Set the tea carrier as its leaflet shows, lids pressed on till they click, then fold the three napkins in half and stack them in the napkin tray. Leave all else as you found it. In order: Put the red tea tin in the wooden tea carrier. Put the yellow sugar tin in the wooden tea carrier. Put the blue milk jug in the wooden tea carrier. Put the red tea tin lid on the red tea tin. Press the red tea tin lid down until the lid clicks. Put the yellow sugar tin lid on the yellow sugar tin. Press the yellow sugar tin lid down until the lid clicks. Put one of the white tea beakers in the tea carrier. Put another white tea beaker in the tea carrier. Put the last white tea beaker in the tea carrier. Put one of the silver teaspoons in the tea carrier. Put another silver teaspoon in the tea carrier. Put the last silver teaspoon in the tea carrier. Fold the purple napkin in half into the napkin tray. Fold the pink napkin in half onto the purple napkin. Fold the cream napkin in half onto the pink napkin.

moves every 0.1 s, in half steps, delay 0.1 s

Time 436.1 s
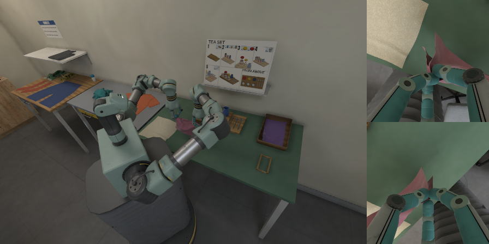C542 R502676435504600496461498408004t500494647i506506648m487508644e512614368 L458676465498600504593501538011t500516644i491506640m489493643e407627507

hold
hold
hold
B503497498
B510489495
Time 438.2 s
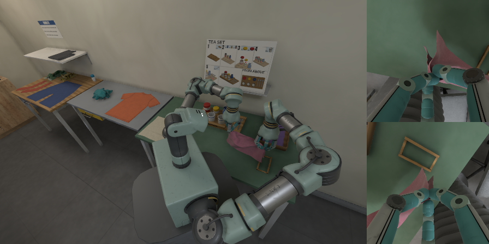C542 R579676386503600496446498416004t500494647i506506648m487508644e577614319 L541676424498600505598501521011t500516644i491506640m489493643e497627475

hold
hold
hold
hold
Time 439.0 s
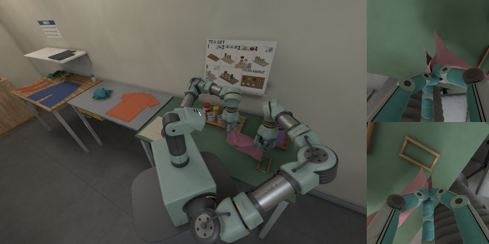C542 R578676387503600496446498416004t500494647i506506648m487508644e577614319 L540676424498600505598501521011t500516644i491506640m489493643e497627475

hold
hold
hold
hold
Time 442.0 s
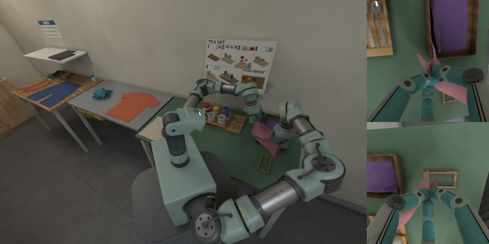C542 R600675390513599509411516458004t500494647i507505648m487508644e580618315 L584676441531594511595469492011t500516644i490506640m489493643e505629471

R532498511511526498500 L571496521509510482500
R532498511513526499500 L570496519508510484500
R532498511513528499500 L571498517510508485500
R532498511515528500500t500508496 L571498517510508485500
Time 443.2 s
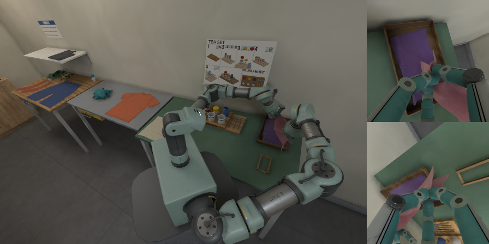C542 R616676397522594525402520510004t500494647i507505648m487508644e582626315 L619676451557579522582449472011t500516644i490506640m489493643e519636464

R523502513519528501500 L549500511512504485500
R521500512519528501500 L549500511514504486500
R522500511516528502500 L548500510514504486500
R521500512516528502500 L546500507512504485500
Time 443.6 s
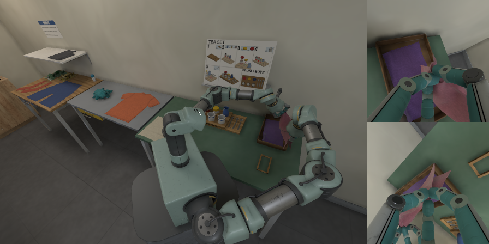C542 R621676400525592531405516528004t500494647i507505648m488508644e583629315 L628677454563573526577445467011t500516644i490506640m489493643e523638461

R522500515516528502500 L548500508512502485500
R522502515517528500500 L548500508512502485500
R523502513516528502500 L548502508512502485500
R525504514518526503500 L548502508512502485500
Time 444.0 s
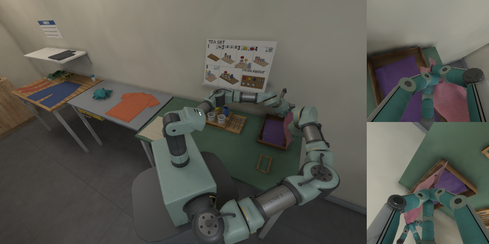C542 R625677403530589535411512545000t500496646i504505647m488507644e583632316 L637677456570565530571442461011t500516644i490506640m489493643e527641457

R526502517518526503500 L550502509512502485500
R525504518516526502500 L550502509512502485500
R527506519516528502500 L554504510513502484500
R528506522516528502500 L558506512514502482500
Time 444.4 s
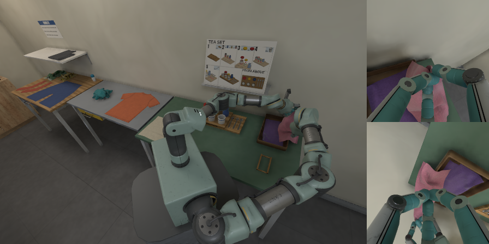C542 R630678407534586539420505559001t500496646i505506647m488507644e582635319 L646678458575557533566439456011t500516644i490506640m489493643e531645452

R532508521514526501500 L560512513511502483500i500499500
R534514524510522502500t500504499i495494497m498501501 L558514510507502483500
R529524518506518500500t500503498i496495497 L544526509503500486500
R519532512t500503498 L530534505502500490500
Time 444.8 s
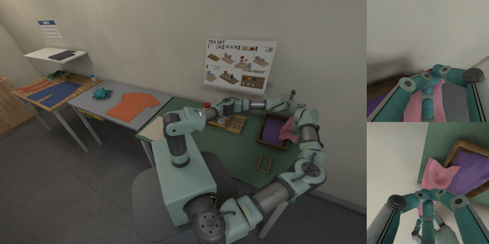C542 R636680411538583540429499571002t500495647i505506648m487508644e580638324 L657680460581548535559435452011t500516644i490506640m489493643e537650445

R510532506503506499500 L516534502501498492500e525522458
R506528502t500503498 L509526499
L503514499
R499506497t500503498
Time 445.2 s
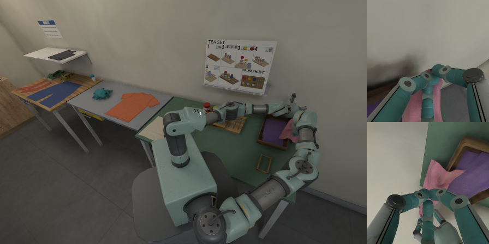C542 R639686413540583539432498573003t500495647i505506647m486508645e578642329 L661686462582544536557433452011t500516644i490506640m489493643e541654438

hold
Rt500503498i496496497
Rt500499500i500499500m501499502
hold
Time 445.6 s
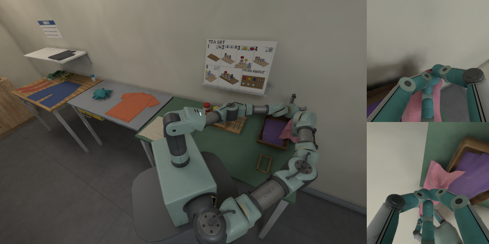C542 R639686413540583539432498573003t500495646i505506647m486508645e578643329 L661687462582544536557433452011t500516644i490506640m489493643e542654437

Rm502499501
Rm504498500
R494496493m504497500 L491494494
Ri498498499m504497500
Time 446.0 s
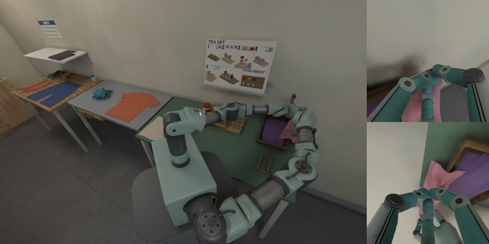C542 R639687413540583539432498573003t500493647i506506648m489507647e578643329 L661687462582544536557433452011t500516644i490506640m489493643e542654437

Rt500501500m504497500
Rt500499500m505497500
R497496497i498498499m505497500
Rt500503498i495497497m504498497
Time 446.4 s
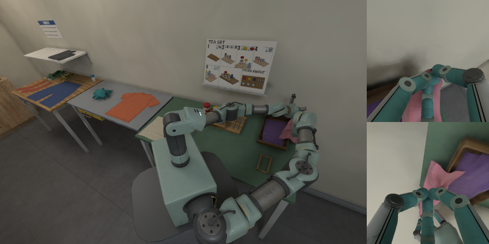C542 R639686413540583539432498573001t500492647i506505648m492504648e578643329 L661686462582544536557433452011t500516644i490506640m489493643e541654438

Rt500505497i494496496m505498496
Rt500505498
R496496494501500498500i494497497 L494492493
R493496491501496496500 L491484490503500503500
R491496486502492494500t500503498i495497497m504498498 L488474487504500506500
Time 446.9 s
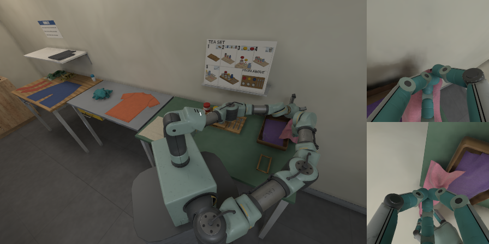C542 R639686413540582540432498573000t500493647i506504647m493504647e578643329 L661686461582544536557433452011t500516644i490506640m489493643e541654438

R488496482505488493500t500500499i499499498m502499499 L484468481508500507500
R486494480506486491500t500495500i504502500m498502500 L483462478509502510500
R483494476506484490500t500494500i506503500m496503500 L482458476511502511500e502458501
R482492476506482490500t500493500i507504500m495504500 L480454475512502513500e503448499
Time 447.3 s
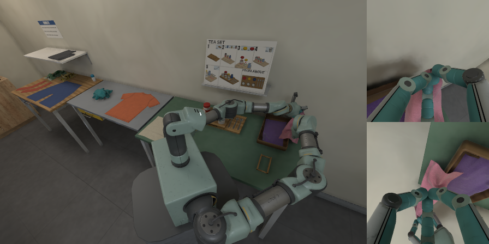C542 R637686410541580544427500568003t500490646i508505647m492504647e581644322 L659681459580546538560438449011t500516644i490506640m489493643e540650440

R482492476506480490500 L479448472512502513500
R482494476506480490500t500495500i505503500m495503500 L476444469513502516500
R482494476507480488500i503501500 L474440468514502518500
R482494474507480488500t500496500i504502500m496502500 L473436466518500520500
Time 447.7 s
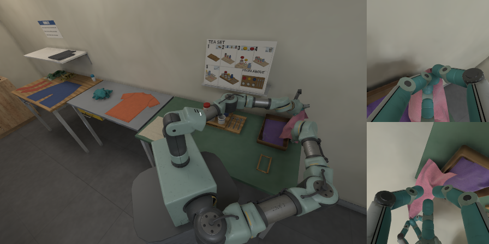C542 R634685407541575552420502560017t500483646i514509647m486508646e585646312 L655673455577550540564447444011t500516644i490506640m489493643e540641441

R482492474509480488500i503501500 L470434462519500523500
R482494474509480488500t500496500i504502500m496502500 L467430459523502524500t500498500
R483494476507482488500i503501500 L465428458522502526500
R483494478507482488500t500496500i504502500m496502500 L464428460524500527500m503503499
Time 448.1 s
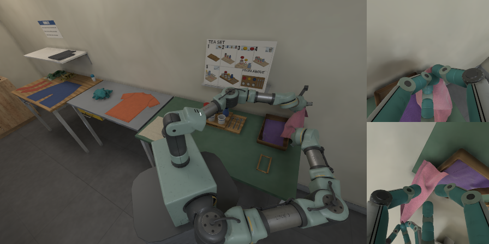C542 R632684403539570560414506550026t500479646i518511647m482510646e587650302 L650662449570554546569463438011t500516644i490506640m489493643e540630439

R480492479507482488500 L464430460523500528500t500498499m504503499
R478494480510480487500t500496500i504502500m496502500 L462432466521500528500
R477492482510480485500 L463434468521500528500
R476492484511482483500t500496500i504502500m496503500 L463438475520500525500t500498499
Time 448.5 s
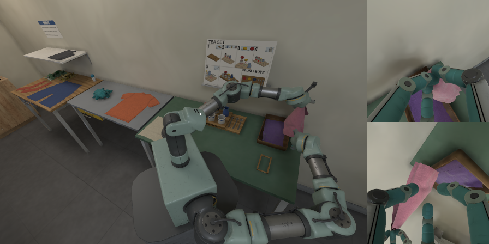C542 R628683400538564567409511541034t500475646i522513647m478512646e587653294 L644651443561558554573483434010t500515644i490506640m490493644e540618433

R476490484511482483500m497502500 L463444479518500524500
R476490484512482481500t500495500i504502500m496502500 L465448486515498523500
R475490486512482481500 L468454489514498520500
R475490486512482481500t500496500i504502500m496502500 L469458490514498518500
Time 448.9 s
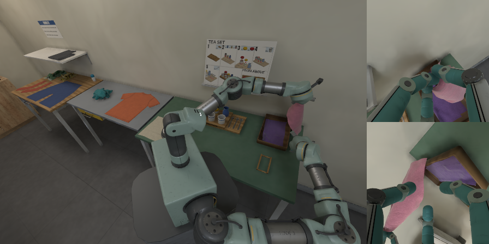C542 R625682397536555575407518532044t500470646i526515647m474515647e587657286 L638642440552560560575501434010t500515644i490506640m490493644e540609427

R475490486511482483500 L471462491512498518500
R475490486511482483500t500496500i504502500m496502500 L473464492511500517500
R475492486511482483500m497502500 L477468493509500514500
R477492489510484485500t500496500i503502500m497502500 L479472494508500512500
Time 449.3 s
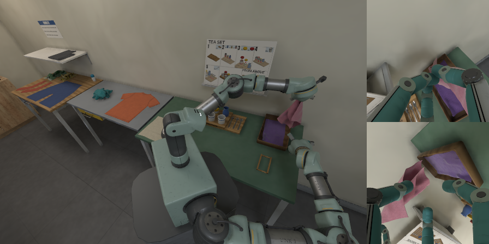C542 R621681395533546582406526523053t500466646i530517647m470517647e586661280 L634636438546561565574514435010t500515644i490506640m490493644e539603422

R480492490510486487500t500498500 L481476495508498512500
R482492491509488488500t500498500i502501500m498501500 L483480495507498509500
R486494492506490490500 L486480497505500509500
R490494494505492493500 L488484497504500506500
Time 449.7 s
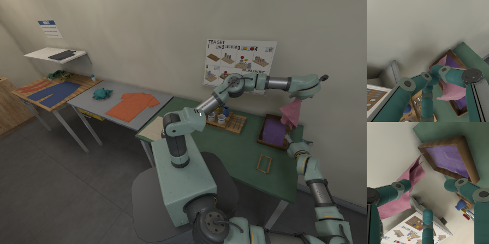C542 R618680394530539587407533517059t500463646i532518647m468518647e585664275 L631632437541561568574522436010t500515644i490506640m490493644e539600419

R492496499
hold
hold
hold
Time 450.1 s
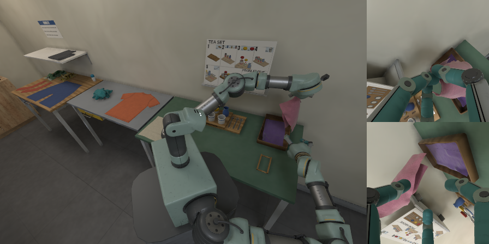C542 R617679393528537588407534515059t500462646i533519647m467519647e584665273 L631631437540561569573524436010t500515644i490506640m490493644e539599417

hold
L496500500
R496498505 L497500503
hold
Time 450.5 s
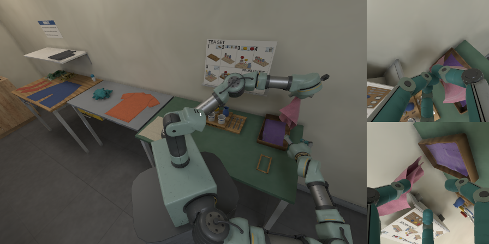C542 R617679393528537588407534515060t500462646i533519647m467519647e584665273 L630631437540561569573524436010t500515644i490506640m490493644e539599417

hold
L497498503
hold
hold
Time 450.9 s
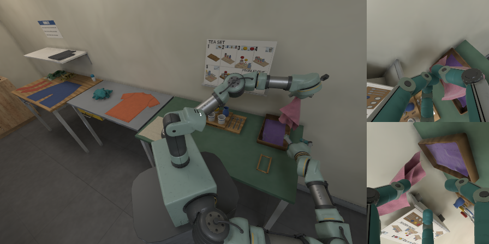C542 R617679394528537588407534515060t500462646i533519647m467519647e584665274 L631631438540561569573524436010t500515644i490506640m490493644e539600417

hold
hold
hold
hold
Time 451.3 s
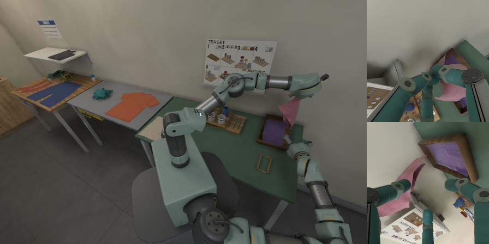C542 R617679394528537588407534515060t500462646i533519647m467519647e584665274 L631631438540561569573524436010t500515644i490506640m490493644e539600417

hold
hold
hold
hold
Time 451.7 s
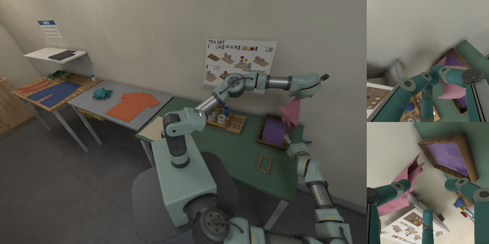C542 R617679394528537588407534515060t500462646i533519647m467519647e584665274 L631631438540561569573524436010t500515644i490506640m490493644e539600417

hold
hold
hold
hold
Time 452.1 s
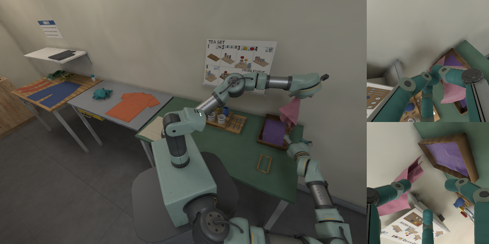C542 R617679394528537588407534515060t500462646i533519647m467519647e584665274 L631631438540561569573524436010t500515644i490506640m490493644e539600417

hold
hold
hold
hold
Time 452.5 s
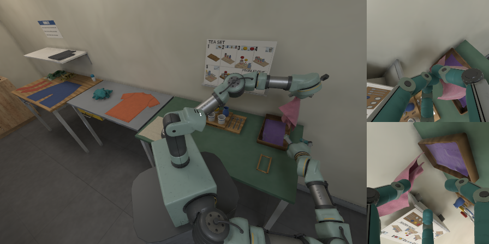C542 R617679394528537588407534515060t500462646i533519647m467519647e584665274 L631631438540561569573524436010t500515644i490506640m490493644e539600417

hold
hold
hold
hold
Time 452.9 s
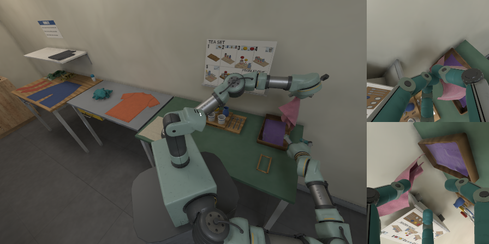C542 R617679394528537588407534515060t500462646i533519647m467519647e584665274 L631631438540561569573524436010t500515644i490506640m490493644e539600417

hold
hold
hold
hold
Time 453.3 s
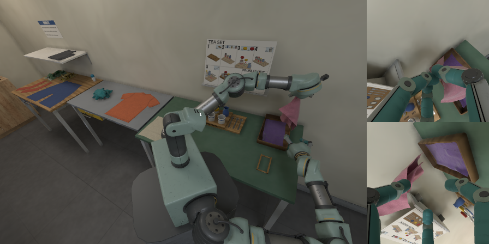C542 R617679394528537588407534515060t500462646i533519647m467519647e584665274 L631631438540561569573524436010t500515644i490506640m490493644e539600417

hold
hold
hold
hold
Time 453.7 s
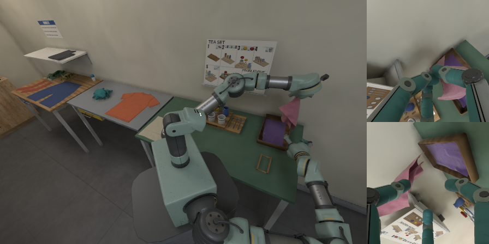C542 R617679394528537588407534515060t500462646i533519647m467519647e584665274 L631631438540561569573524436010t500515644i490506640m490493644e539600417

hold
hold
hold
hold
hold
